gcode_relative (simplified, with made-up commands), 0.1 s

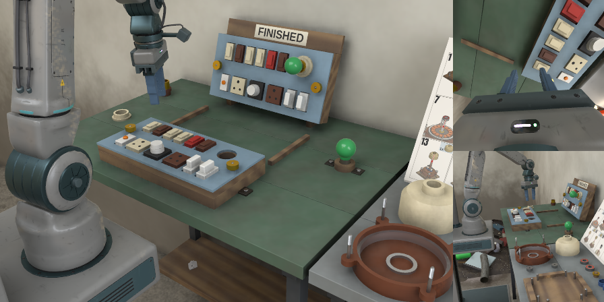R 444 136 115, 2 -5 -100, -87 -50 1, 46. Camera -325 -735 565, 67 58 -47, 64 -77 -4

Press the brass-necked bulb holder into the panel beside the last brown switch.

G91 G1 X20.4 Y20.2 Z-0.6
